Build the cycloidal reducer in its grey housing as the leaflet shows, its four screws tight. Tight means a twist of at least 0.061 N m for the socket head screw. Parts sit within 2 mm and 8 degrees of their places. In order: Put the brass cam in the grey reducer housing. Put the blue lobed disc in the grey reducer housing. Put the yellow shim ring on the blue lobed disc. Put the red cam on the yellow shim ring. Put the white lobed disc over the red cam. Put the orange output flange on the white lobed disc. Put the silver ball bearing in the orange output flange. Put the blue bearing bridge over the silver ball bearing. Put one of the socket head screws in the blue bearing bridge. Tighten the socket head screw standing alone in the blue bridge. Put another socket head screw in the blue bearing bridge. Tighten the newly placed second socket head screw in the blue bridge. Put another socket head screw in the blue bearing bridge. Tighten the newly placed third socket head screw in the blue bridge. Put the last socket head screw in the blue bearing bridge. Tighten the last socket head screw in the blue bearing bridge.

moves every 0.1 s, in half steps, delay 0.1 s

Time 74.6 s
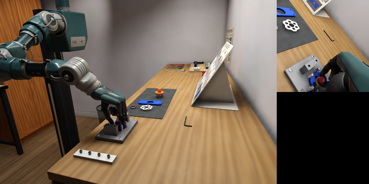C517 R476569395506600499599494510013t515527624i516567625m506543572r490540564l479539558e372516415

R499476503
R499466503
R499458503
R499454503
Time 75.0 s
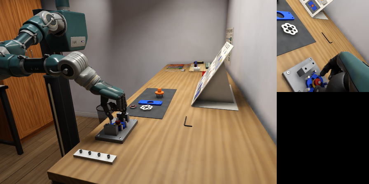C517 R477564395506600499599494510013t515527624i516566625m506543574r490540566l479539559e371515414

R499464503
R497482504
hold
hold
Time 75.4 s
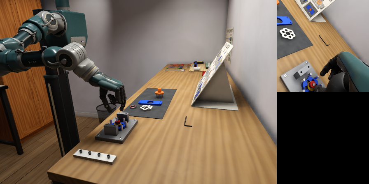C517 R476558395506600499599494510013t515527624i516566625m506543574r490540566l479539559e371512413

hold
R513498521500494500500t500493500i499507500
R527496540499488503500t500488500i499512500
R538496557499482503500t500484500i500516500
R546494569499478503500t500485500i500515500
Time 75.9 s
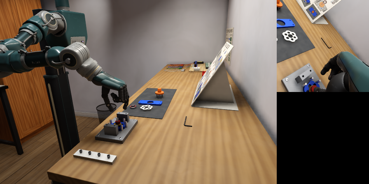C517 R479558399505600499599495514022t515521624i515573625m506544574r490540566l479539559e374513413

R549494576499474503500i500509500
R553494579499470503500
R554494580502470504500
R554496580502470504500
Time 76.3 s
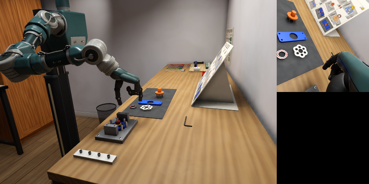C517 R490557414503600499594497533044t515507624i515587625m506544574r490540566l479539559e386518415

R552502577499472503500
R549510576499474503500
R540524562501480502500
R530536546501486502500
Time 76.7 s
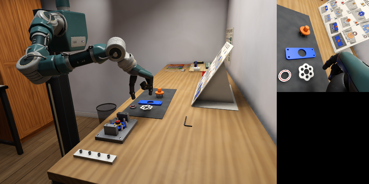C517 R501558431501600500585500552045t515506624i515587625m506544574r490540566l479539559e402522420

R513540525500492500500
R503534510
R499524503
R499512503
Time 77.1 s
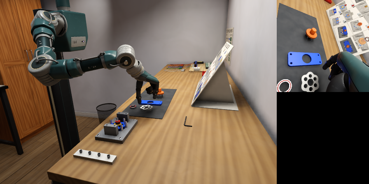C517 R506566437500600500581500558045t515506624i515587625m506544574r490540566l479539559e407525424

hold
hold
hold
R499508503
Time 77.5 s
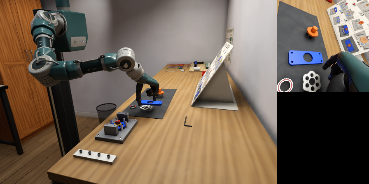C517 R506568437500600500582500558045t515506624i515587625m506544574r490540566l479539559e407526425

R498518501
R499522503
R499522503
R499522503
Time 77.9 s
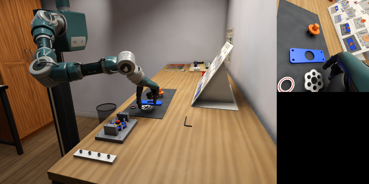C517 R506571437500600500582500558045t515506624i515587625m506544574r490540566l479539559e407527426

R498518501
R496512502
R497506504
R499502503
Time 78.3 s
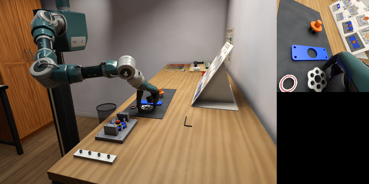C517 R505575437500600500582500558045t515506624i515587625m506544574r490540566l479539559e406528427

hold
hold
Rt500506500i500494500
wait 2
Rt500505500i500495500
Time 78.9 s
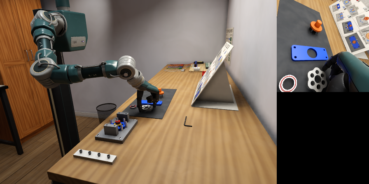C517 R506575437500600500582500558039t515510624i515583625m506544574r490540566l479539559e407528427

Ri500495500
Rt500504500i500495500
Rt500504500i500495500
Rt500504500i500495500
Rt500504500i501495500
Rt500504500i501495500
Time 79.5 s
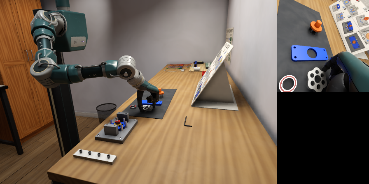C517 R506575437500600500582500558033t515513624i515579625m506544574r490540566l479539559e407528427

Rt501500500i501499500
Rt500506500i501494500r500500499
Rt500511499i501489499m500500497r500500497l500500498
Rt500515498i501485498l501500497
Rt501514498m500500497r500500497
Rt501515498i502484497m500500497r500500497l501501497
Rm500500497
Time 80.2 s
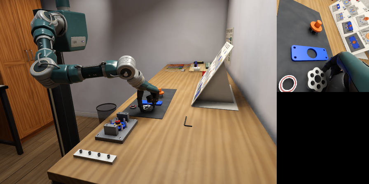C517 R506575437500600500582499558030t515515624i515578625m506544570r490540562l479539556e407528427

Rm500500497r500500497l500500498
Rm500500497r500501497l500500498
R496492502
R496474502500502500500m500500497r500501498l500501498
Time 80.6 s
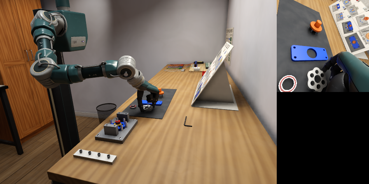C517 R506575437500600500582500558030t515515624i515577625m506544566r490540559l479540553e407528427

R497450499500510500500
R495430494500524500500
R482428478500534500500m500501498r500501499l500501499
R465440453500542500500
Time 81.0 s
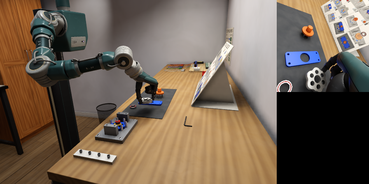C517 R505564435500600500588499547031t515515624i515577625m506544564r490541557l478541552e405526424

R452460432500546500500
R448478423500548500500t502515498r499501499
R444490421500550500500
R444496421500550500500
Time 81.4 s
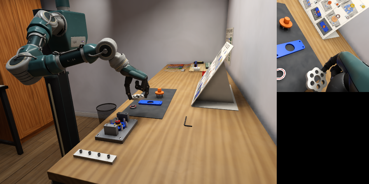C517 R495556420501600501599499514031t515515624i515577625m506545562r490542556l478542551e392522418

R444498421502548499500
R444502421502546499500
R449506425500540500500
R453510434498530501500
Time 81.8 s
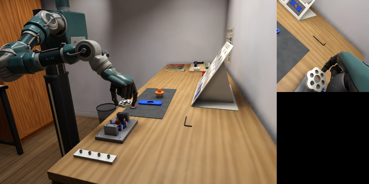C517 R483557402502600502598499479031t516515624i515577625m506545562r489542556l478542551e378517415

R464516451498520501500
R478524471
R490524489
R496516497
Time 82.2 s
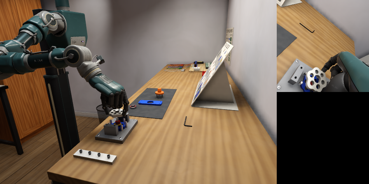C517 R476561392502600501594499467031t516515624i515577625m506545562r489542556l478542551e371515414

R499508503
hold
hold
hold
R499500503501500502500
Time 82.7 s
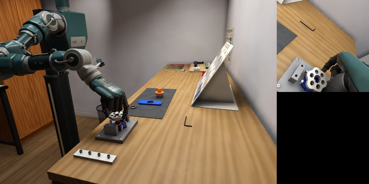C517 R476563392501600501594499467031t516515624i515577625m506545562r489542556l478542551e371515414

R499504503
R502506504501498502500
R499508503
R499508503
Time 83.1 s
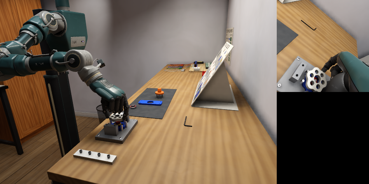C517 R477564392500600502595500468031t516515624i515577625m506545562r489542556l478542551e372516415

R499508503
R499506503
R499504503
R499504503
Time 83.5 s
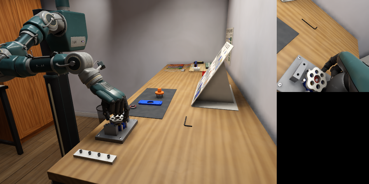C517 R477566392500600502595500468031t516515624i515577625m506545562r489542556l478542551e372517415

R499506503
R499508503
R497508504
R497508504
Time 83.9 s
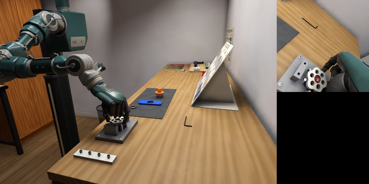C517 R477568392500600501595500468031t516515624i515577625m506545562r489542556l478542551e373517415

R499508503
R500506504
hold
hold
R499498503
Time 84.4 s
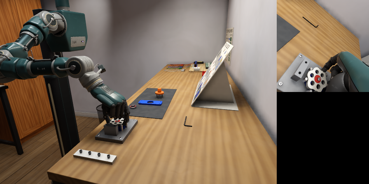C517 R477569392500600501595500468031t516515624i515577625m506545562r489542556l478542551e373518416

hold
hold
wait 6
Rt501512499i501489499
Rt500504500i500496500
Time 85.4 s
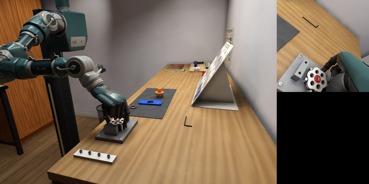C517 R477569392500600502595500468031t516515624i515577625m506545562r489542556l478542551e373518416

Rt500499500i500501500
Rt500499500i500501500
Rt500498500i500501500
Rt500498500i500502500
Rt500496500i500505500m500500502r500499501l500499501
Rm500499506r501497503
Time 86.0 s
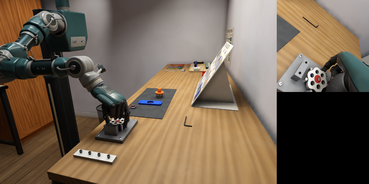C517 R477569392500600502595500468035t515512625i515580625m506545562r489542556l478542551e373518416

Rt500498500m500498507r500499506l501498505
Rm500499507r500499505l501499504
Rm500500505
R499490503m500501504r500500502l500500502
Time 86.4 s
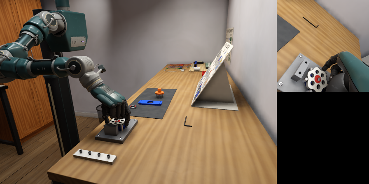C517 R477569392500600502595500468039t515509625i515584625m506543570r490540561l478539555e373518416

R499482503r500500502
R499470503r500500502l500500502
R497462504r500500502
R498456501r500500502l501500502
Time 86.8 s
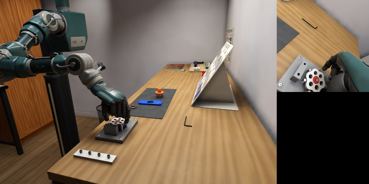C517 R477566392500600502595500468040t515509625i515584625m506544574r490540564l478539557e372517415

R498456501
R499472503
hold
hold
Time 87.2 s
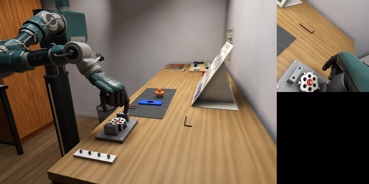C517 R476558392500600501595500468040t515509625i515584625m506544574r490540566l479539559e372513413

hold
R510498524t500505500i500494500
R524496548500498500500t500510500i500489500
R538496571500494500500t500511500i500488500
R544496583500494500500t499509500i500495500
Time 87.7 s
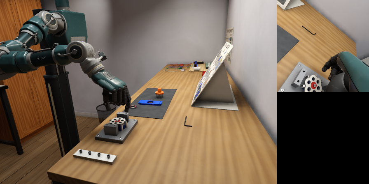C517 R479558397500600502595501469032t515514625i515578625m506544574r490540566l479539559e374515414

R548498590500494500500t500502500i500497500
R549496594498492501500i500499500
R549496594498492501500t500503499i500494499
R549496594499492498500t500502500i500499500
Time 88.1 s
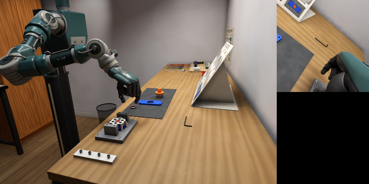C517 R489557415500600501596501474023t515520625i515572626m506544574r490540566l479539559e384522418

R549496594499492498500t500505499i500496499
R549496594500492500500t500501500i500502500
R549496594500494500500
R549496594500494500500t500499500
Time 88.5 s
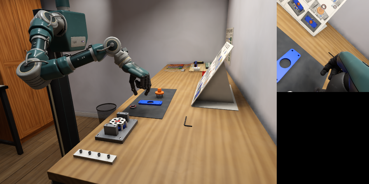C517 R500556436500600501598500479017t515524624i515569625m506544574r490540566l479539559e398528424

R549496594500492500500t500499500
R549498592497492499500
R549498592497492499500
R549498592500494500500
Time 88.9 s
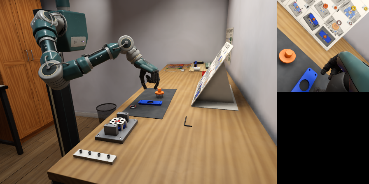C517 R511556455500600500599500485019t515523624i515571625m506544574r490540566l479539559e413532433

R545500585500496500500
R537504573499496498500
R526510552
R517518534
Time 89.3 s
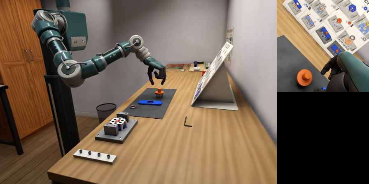C517 R521556473500600500599500488019t515523624i515571625m506544574r490540566l479539559e425534444

R506514517
R502508508
R499504503500500500500
hold
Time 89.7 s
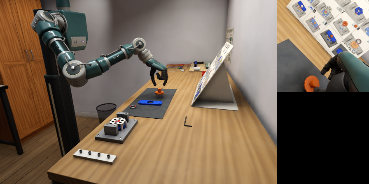C517 R524559478500600500599500489019t515523624i515571625m506544574r490540566l479539559e427535447

hold
hold
R498506501
R496516502
R496522502
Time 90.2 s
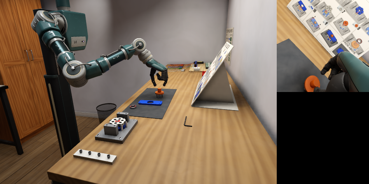C517 R524560478500600500599500489019t515523624i515571625m506544574r490540566l479539559e427535447

R498520501
R498518501
R498516501
R499512503
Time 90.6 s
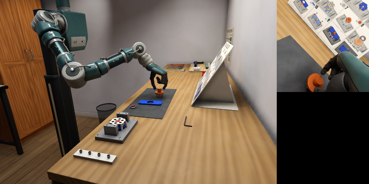C517 R523565478500600500599500489019t515523624i515571625m506544574r490540566l479539559e425537447

R499508503
hold
hold
hold
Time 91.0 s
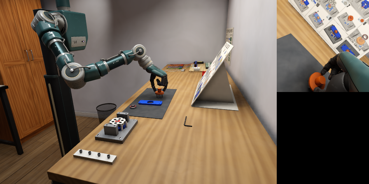C517 R523567478500600500599500489019t515523624i515571625m506544574r490540566l479539559e425537448

Rt500504500i500496500
hold
Rt500504500i500496500
Rt500503500i500496500
Rt500503500i500496500
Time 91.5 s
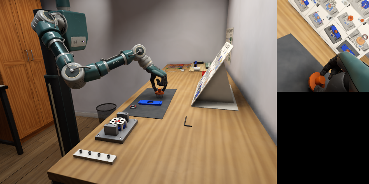C517 R523567478500600500599500489013t515527624i515567625m506544574r490540566l479539559e425537448

Rt500503500i500496500
Rt500503500i500496500
Rt499503500i500496500
Rt500499500i500499500
Rt500505498i500495498m500500499r500500499
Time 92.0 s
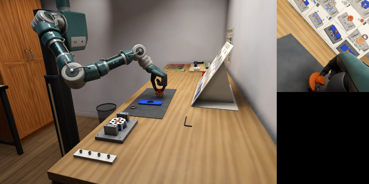C517 R523567478500600500599500489008t515530624i515562626m506544574r490540566l479539559e425537448

Rt501511497i502490496m500500497r500500497l500500497
Rt501514496i502487496
Rm500500497r500500497
Rm500500497r500500497l501501498
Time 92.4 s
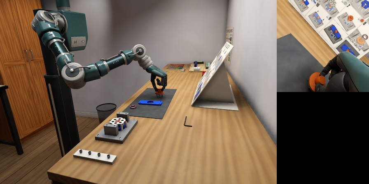C517 R523567477500600500599500489006t515531624i516561625m506544572r490540563l479539557e425537448

Rm500500497l501501498
Rm500500497r500500497l501501498
Rm500500497l500500498
R499488503m500500497r500501497l500500498
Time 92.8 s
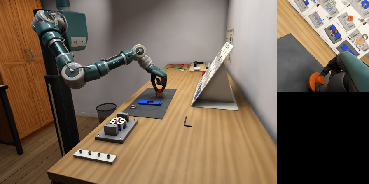C517 R523567477500600500599500489006t515531624i516561625m507544568r490540560l479540554e425537448

R499468503
R496446496m500500497r500501498l500501498e512480483
R489428483500502500500
R476428461500504500500
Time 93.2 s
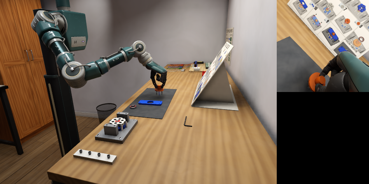C517 R523561477500600500599500489006t515531624i516561625m507544565r490541557l479541552e426535446

R461448437500506500500m500501499r500502499
R451470417500508500500
R447486413500506500500
R446496411500506500500
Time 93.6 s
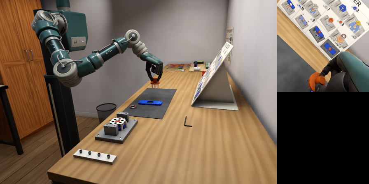C517 R516549464501600500599499484007t515531624i516561625m507545563r490542556l478541551e420532437

R448498410500508500500
R448498410498508501500
R448500410498506501500
R448500410500506500500
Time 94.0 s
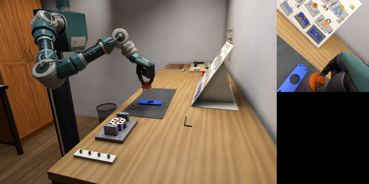C517 R504549443501600500598499479007t515531624i516561625m507545563r490543556l478541551e406529427

R446498411500508500500
R446498411500508500500e434466466
R448498410500508500500
R448498410498506501500
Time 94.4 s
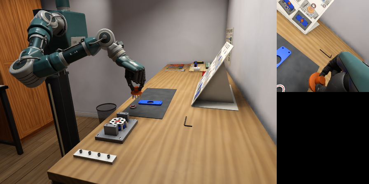C517 R493549423501600500597499474007t515531624i516561625m507545563r490543556l478541551e390524419

R449500412498506501500
R451504415500506500500
R455508424500506500500
R464516442
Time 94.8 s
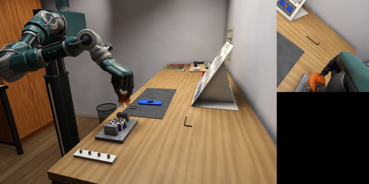C517 R482550403500600500595500469007t515531624i516561625m507545563r490543556l478541551e378517415

R478524466
R488524486
R496516497
R498508501
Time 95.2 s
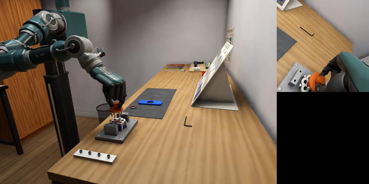C517 R477554394500600500595500468007t515531624i516561625m507545563r490543556l478541551e373515414

R499502503
hold
hold
R499502503499500498500
R499506503498502496500
